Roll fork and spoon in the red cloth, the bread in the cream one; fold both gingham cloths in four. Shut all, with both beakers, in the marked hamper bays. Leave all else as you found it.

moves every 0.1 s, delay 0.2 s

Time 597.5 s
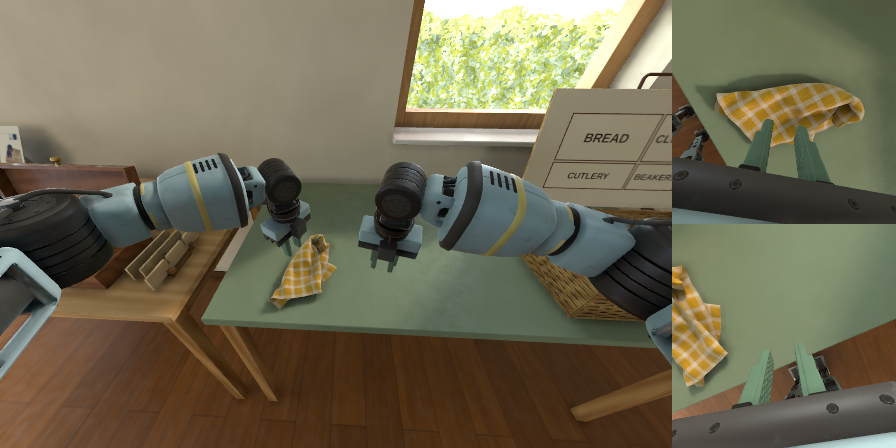C539 R525603340501599515597503474026e595554296 L473609358500599513554489584026e413551304 E503539

R483512517499492499500 L493508480497486499500
R483513517500492499500 L493510480497485499500e489502496
R483514517500491499500 L494511480497485499500
R483515517500491499500 L494511479497485499500
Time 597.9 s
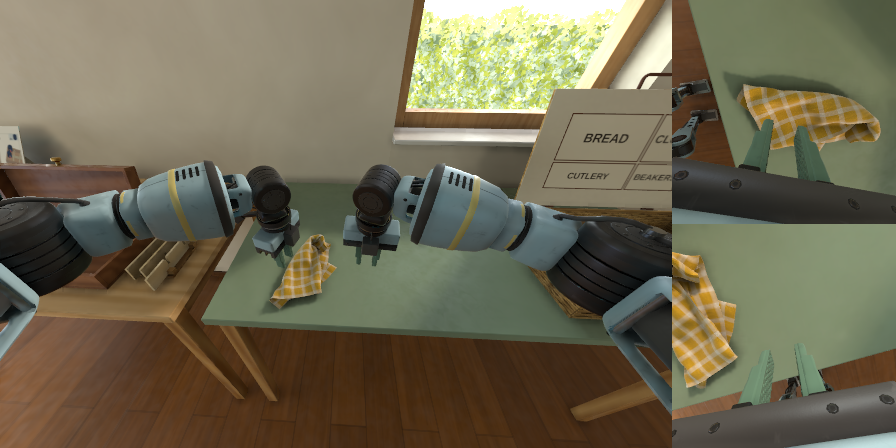C539 R517609348501599514599501487026e585556299 L469611349500600508535492594026e406552301 E503539

R483514516500491499500 L494512479497485499500
R483514516499492499500 L493512479497485499500
R483514516499492499500 L493511480497486500500
R483514516500492499500 L494511480498486500500
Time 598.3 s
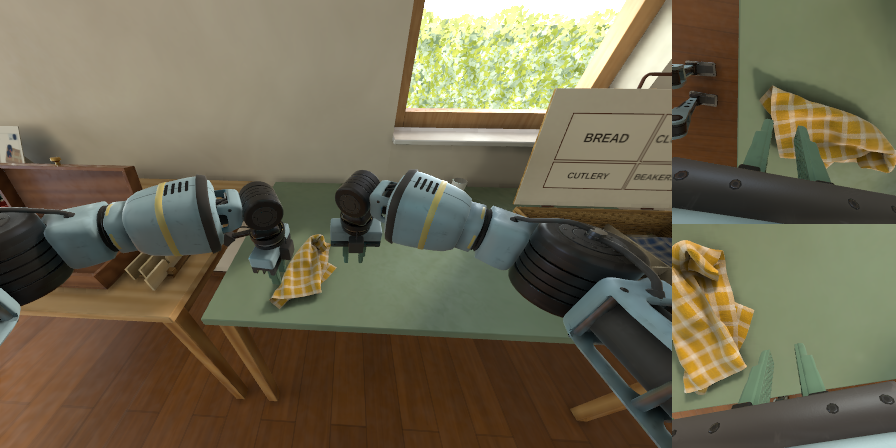C539 R510615355501599513600499500026e574558301 L467616340500600504512496599026e401553299 E503539

R486511513500493499500 L495510483498488499500
R490508509500495500500 L497507488498491499500
R494504505500497500500 L498503493
hold
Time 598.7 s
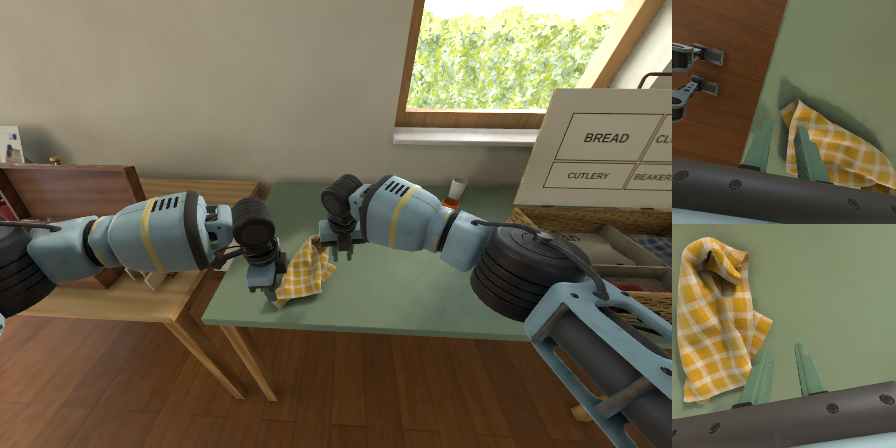C539 R504620361501599512599498511026e561561301 L464621333500600501493499600026e396556296 E503539

R500500501
hold
hold
R499502502500500500497 L502503499500501500497
R498505505 L503507497500503500497e503500502
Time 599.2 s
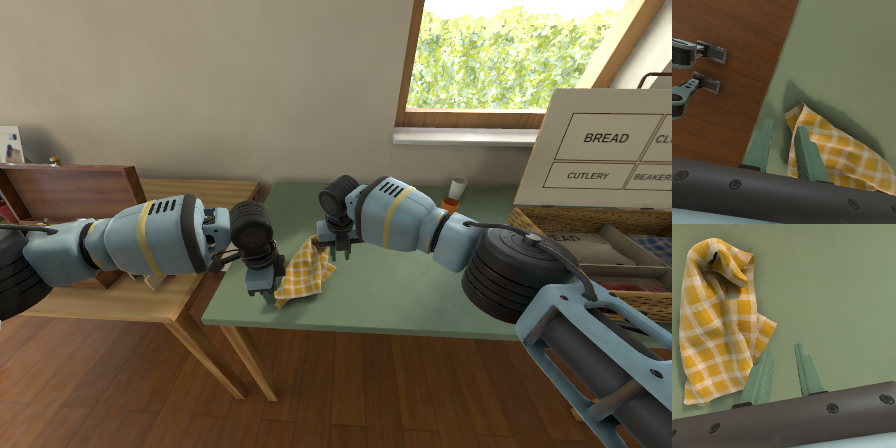C539 R503621362501599512599498513026e557561301 L464621331500600500491500600026e395557296 E503539

R497508507 L504511495500504500500
R496510509 L504513495500505501500
R495511510 L504515496
R496511509 L502516498
